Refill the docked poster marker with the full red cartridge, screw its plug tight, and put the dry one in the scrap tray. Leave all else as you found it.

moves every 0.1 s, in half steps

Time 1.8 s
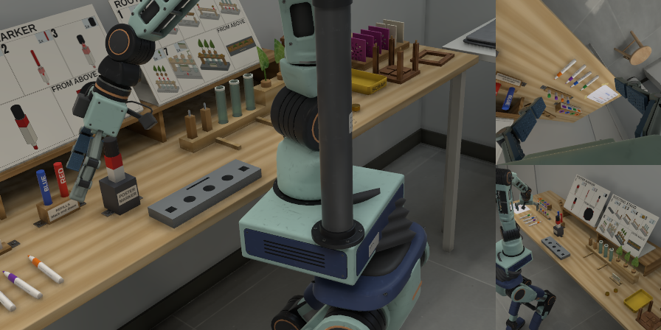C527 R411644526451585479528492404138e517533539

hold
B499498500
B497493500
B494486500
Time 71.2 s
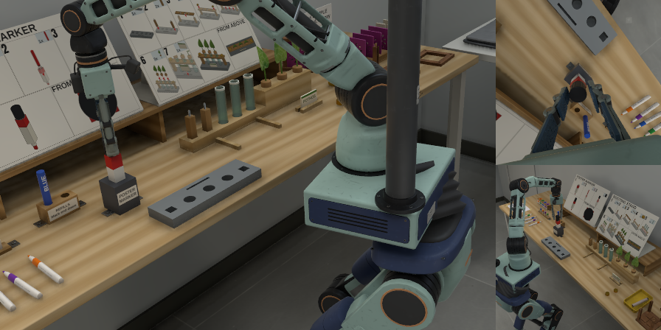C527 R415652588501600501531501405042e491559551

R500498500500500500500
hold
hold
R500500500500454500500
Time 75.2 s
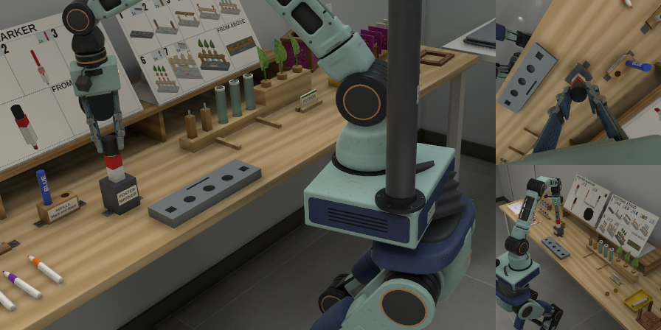C527 R415652588501600501401501489031e498555580

R500500500502608500500
R500500500502610500500
R502502500502608500500
R502502500502606500500
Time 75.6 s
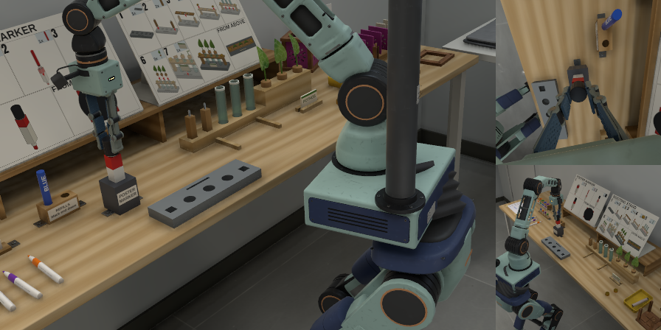C527 R415652588500600501424500565031e498554575

R502502500502608498500e493500468
R500502500502610498500
R500502500502610498500
R502502500502608500500
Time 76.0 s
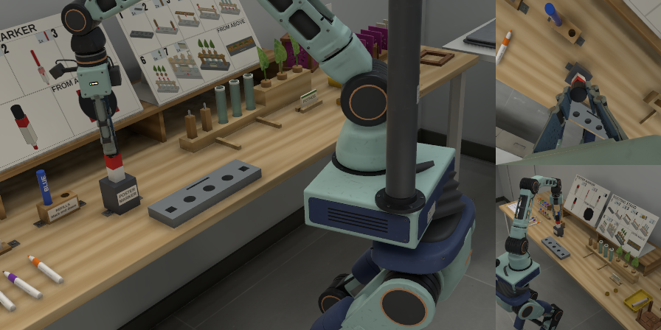C527 R415652588501600501498499600031e496554569

R502502500502608500500
R502502500502608498500
R502502500502610498500
R502502500502608498500
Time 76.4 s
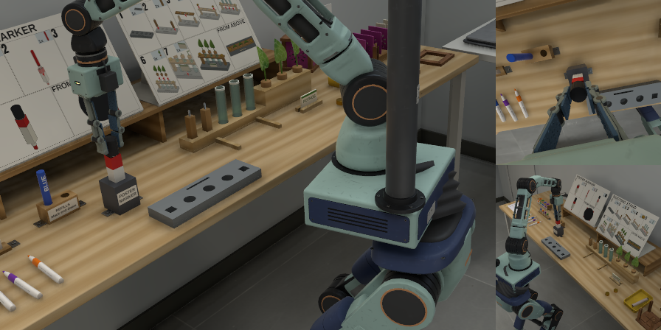C527 R415652588500600501571499570031e495554565

R502502500502608498500
R502502500502610498500
R502504500502608498500
R502504500502608498500
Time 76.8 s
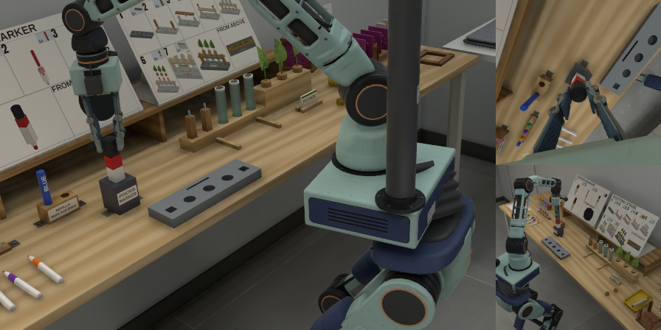C527 R415652588500600501600500495031e494555560

R502504500502608498500
R502504500502610498500
R502504500502610498500
R500504500500608498500e485518469
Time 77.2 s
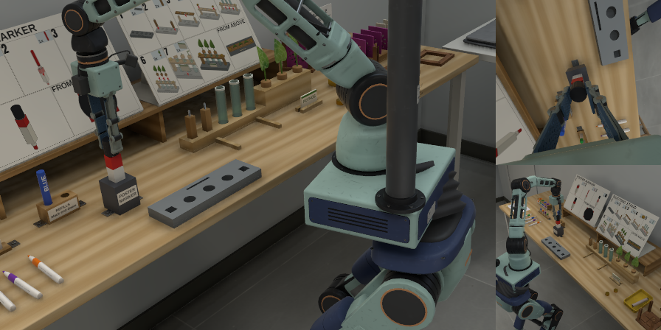C527 R415652588500600501572501430031e493557554

R500504500500600498511
R500504498502564498500
hold
R498500500500504500500
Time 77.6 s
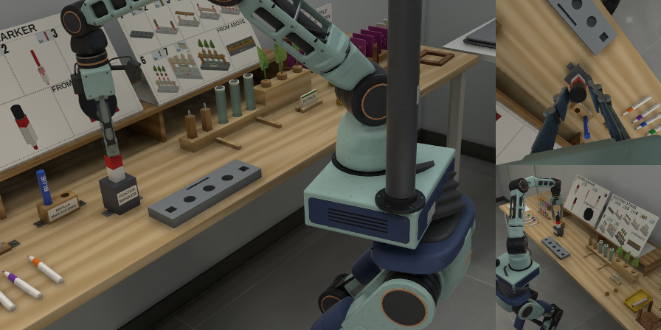C527 R415652588501600502531501405042e491559550

R500498502500492500500
R500500500500454500500
R500500500498412500500
R500498500498392500500
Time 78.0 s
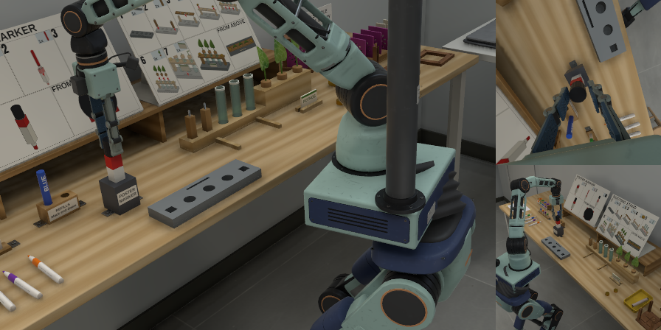C527 R415652588501600501569500427042e492558553

R500498500498390500500
R500500498498394500500
R498500500498394500500
R500500502498390498500
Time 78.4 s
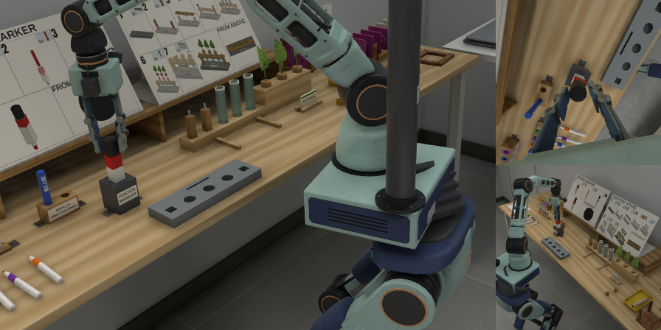C527 R415652588501600501600499500042e493556558

R500500502498390500500
R500500500498390500500
R500498500498390500500
R500500498498392500500
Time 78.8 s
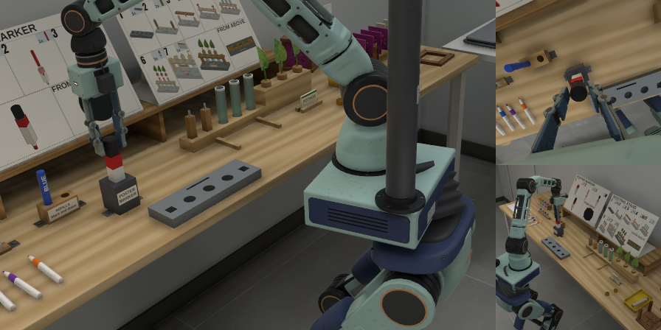C527 R415652588501600501575499566042e495555564

R500500500498390500500
R500500500498392500500
R500498500498392500500
R500500500498392500500
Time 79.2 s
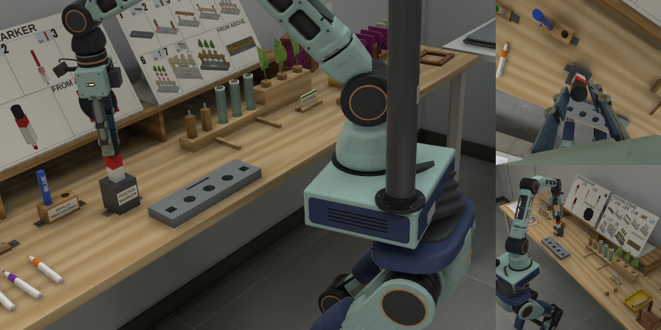C527 R415652588501600501493499600042e496554569

R500500500498390500500e504500515
R500500500500390500500
R500498498500390500500
R500500500498392498500
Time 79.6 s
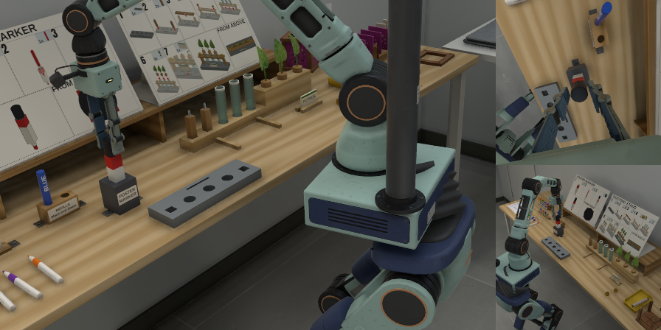C527 R415652588500600501428499570042e497554573

R500500500498392498500
R500500500498390500500
R500500500498390500500
R500500500498390500500
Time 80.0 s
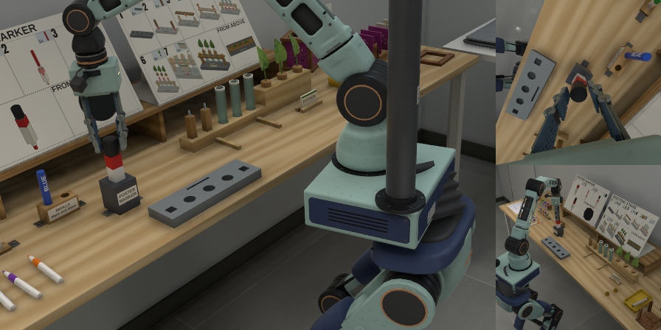C527 R415652588501600501401501484042e498555579

R498500500498398500500
R500500500500438500500
R500500500500480500500
hold
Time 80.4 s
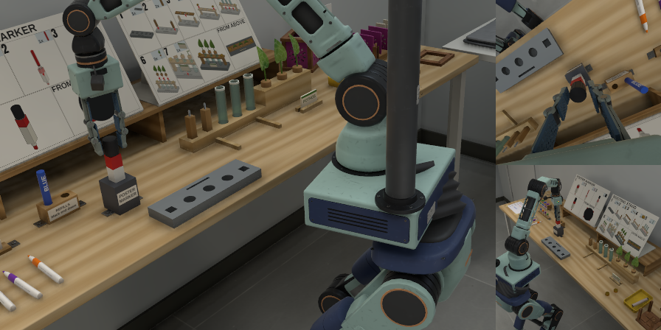C527 R415652588501600501415502448042e498555582

R500500500500500500478
hold
hold
hold
